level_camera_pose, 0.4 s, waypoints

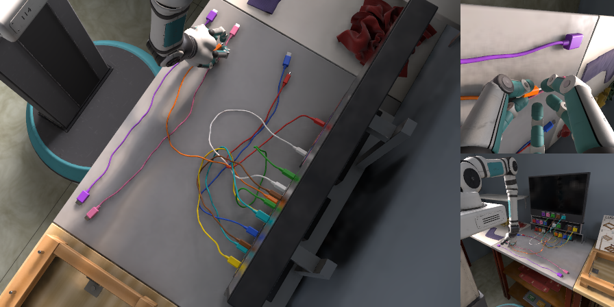R -30 1250 592, 46 79 40, 87 -49 -3, 26, tips 0 -21 147, 21 -7 147, 13 17 147, -12 17 147, -21 -6 147. Base. Camera 1274, 1 98 22, 100 -1 0
R493812398546579540587451497026t500500500i500500500m500500500r500500500l500500500 B500500500

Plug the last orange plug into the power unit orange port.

R492813398546579540587451497014i491503499m495493499r506491499l500499500
